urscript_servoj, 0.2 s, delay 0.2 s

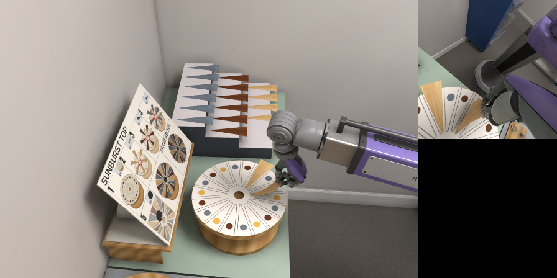R joints 12 96 56 -5 -107 165, 557 -135 219, 42 -1 -91, -91 -5 -42, 0, tips 15 43 122, 23 54 121, 5 53 123, -8 29 64, -17 31 57. Torso joints 691. Base. Camera 633 624 1109, 12 -71 -69, -99 -13 -4
servoj([0.2128, 1.6753, 0.056, -0.0848, -1.8699, 2.8779])
rq_move(255)
set_thumb([0.015, 0.043, 0.122])
set_index([0.023, 0.054, 0.121])
set_middle([0.005, 0.053, 0.123])
set_ring([-0.008, 0.029, 0.064])
set_little([-0.017, 0.031, 0.057])
set_torso([0.691])
set_base([0.000, 0.000, 0.0000])

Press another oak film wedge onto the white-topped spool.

servoj([0.2154, 1.6744, 0.056, -0.0852, -1.8692, 2.8757])
set_thumb([0.015, 0.056, 0.116])
set_index([0.022, 0.047, 0.118])
set_middle([0.005, 0.044, 0.119])
set_ring([-0.008, 0.029, 0.063])
set_little([-0.016, 0.031, 0.057])
set_base([0.000, 0.000, 0.0003])
